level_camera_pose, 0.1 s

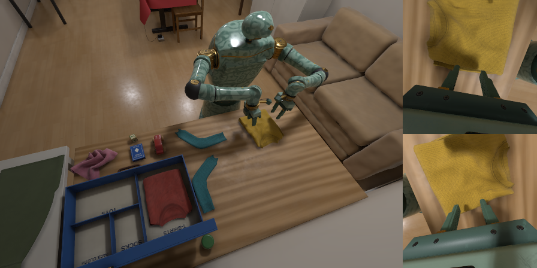R 323 835 642, 22 97 -4, 30 -11 -95, 47. L 478 836 696, -17 97 -15, -31 9 95, 47. Base. Camera 1677, 3 84 54, 100 -4 0
R581709411522597496530489405047 L619709424483597485469509595047 B500500500

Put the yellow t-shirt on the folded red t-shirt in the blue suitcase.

R576711420524597493530486406047 L616711434484597481469514594047
